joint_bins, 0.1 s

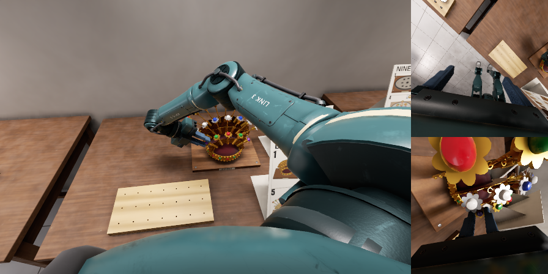R joints 84 16 -129 58 -90 104 -109, 471 -314 143, -40 -70 -59, -29 -51 81, 21. L joints 123 42 -98 93 -65 103 -128, 450 202 484, 0 0 -100, 0 -100 0, 110. Torso joints 462. Base. Head -36 46. Camera 95 -47 641, 57 -41 -72, -58 -81 0

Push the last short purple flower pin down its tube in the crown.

128 127 128 126 129 129 127 66 128 128 128 128 128 128 128 255 128 128 128 128 128 128
